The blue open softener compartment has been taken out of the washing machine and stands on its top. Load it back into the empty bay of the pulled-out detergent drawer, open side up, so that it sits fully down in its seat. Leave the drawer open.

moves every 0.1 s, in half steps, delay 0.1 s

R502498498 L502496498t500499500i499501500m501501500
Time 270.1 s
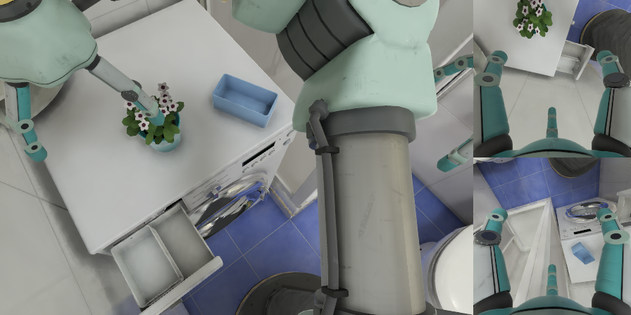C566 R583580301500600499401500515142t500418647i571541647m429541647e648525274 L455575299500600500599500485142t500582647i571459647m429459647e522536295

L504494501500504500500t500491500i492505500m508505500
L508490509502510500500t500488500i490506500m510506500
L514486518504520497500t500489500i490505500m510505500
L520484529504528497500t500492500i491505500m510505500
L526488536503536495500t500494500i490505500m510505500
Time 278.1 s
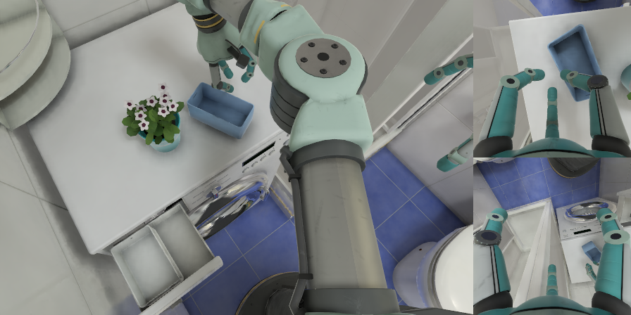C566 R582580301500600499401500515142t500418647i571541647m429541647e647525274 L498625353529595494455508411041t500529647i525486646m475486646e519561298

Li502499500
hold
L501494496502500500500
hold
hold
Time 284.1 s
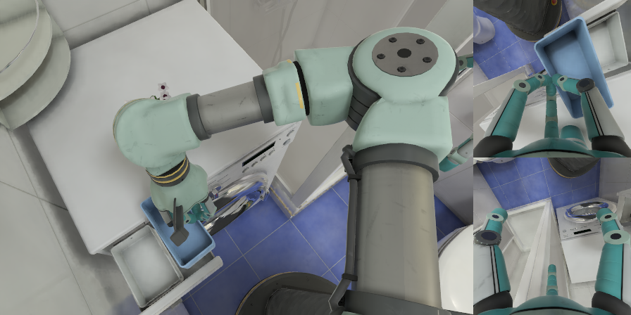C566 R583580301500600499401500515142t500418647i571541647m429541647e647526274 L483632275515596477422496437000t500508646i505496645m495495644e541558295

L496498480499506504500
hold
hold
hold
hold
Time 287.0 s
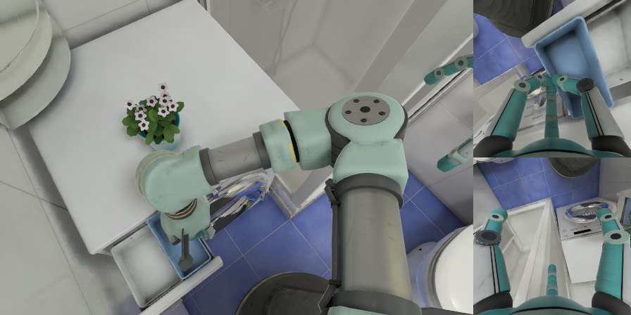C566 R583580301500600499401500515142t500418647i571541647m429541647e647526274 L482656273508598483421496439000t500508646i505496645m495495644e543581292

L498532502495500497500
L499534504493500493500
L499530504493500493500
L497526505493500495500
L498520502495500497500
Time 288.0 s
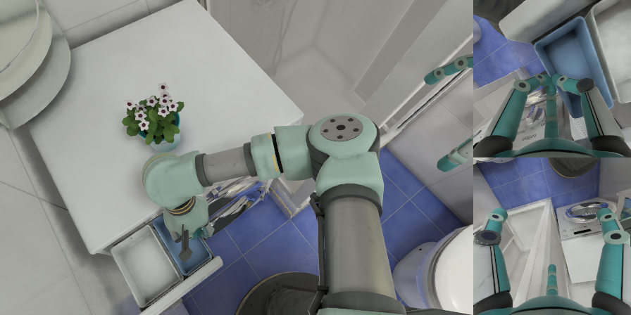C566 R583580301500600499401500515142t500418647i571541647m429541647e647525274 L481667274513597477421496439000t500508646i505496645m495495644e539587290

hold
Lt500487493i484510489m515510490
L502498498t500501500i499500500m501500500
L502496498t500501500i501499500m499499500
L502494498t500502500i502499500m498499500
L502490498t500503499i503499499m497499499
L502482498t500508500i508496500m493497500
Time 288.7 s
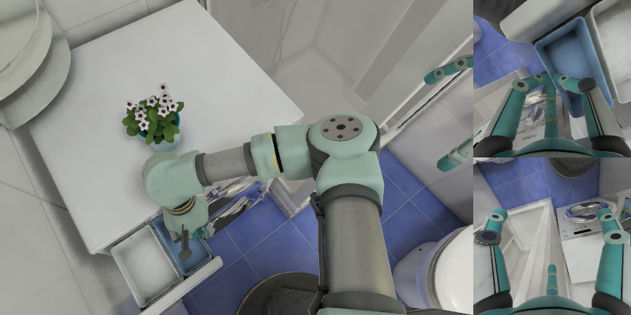C566 R583580301500600499401500515142t500418647i571541647m429541647e647525274 L481667274513596477421496439006t500512646i508494646m492493645e539587290

L502466498t500516500i515493500m486493501
L502448498t500513501m487494502
L502428498i509496501
L501414496
L505404493m498499500
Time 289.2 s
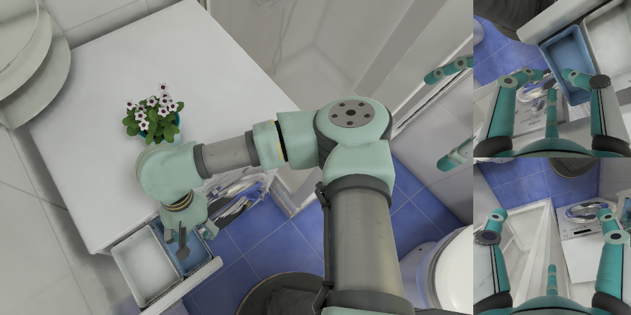C566 R583580301500600499401500515142t500418647i571541647m429541647e647525274 L481655274513597477421496439036t500527647i522487646m478487646e540577293

L506404491
L511414485
L513430483i501500500e507436505
L511452483498500498500
L508470488
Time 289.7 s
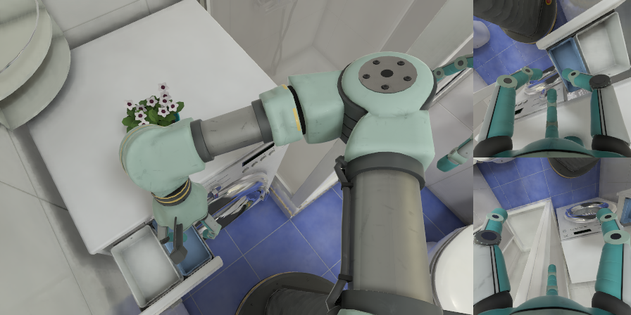C566 R583580301500600499401500515142t500418647i571541647m429541647e647526274 L483637272513596477421496439038t500527647i523487647m477486646e542562295

L505484493
hold
hold
hold
hold
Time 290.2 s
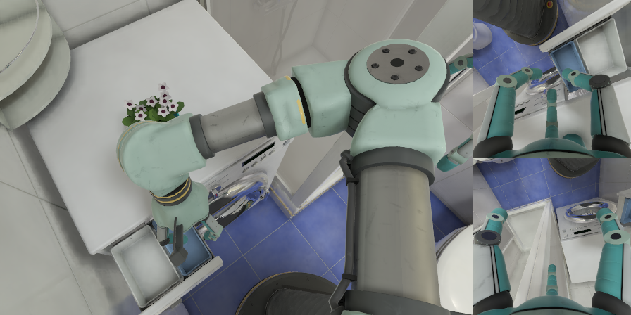C566 R583580301500600499401500515142t500418647i571541647m429541647e647525274 L483636271513596477421496439038t500527647i523487647m477486646e542560295

hold
hold
hold
hold
hold
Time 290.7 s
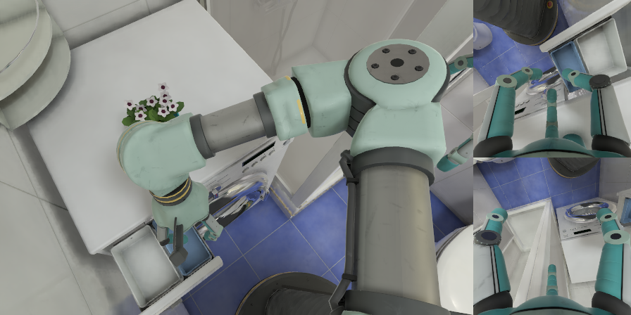C566 R583580301500600499401500515142t500418647i571541647m429541647e647525274 L483636271513596476421496439038t500527647i523487647m477486646e542560295

done
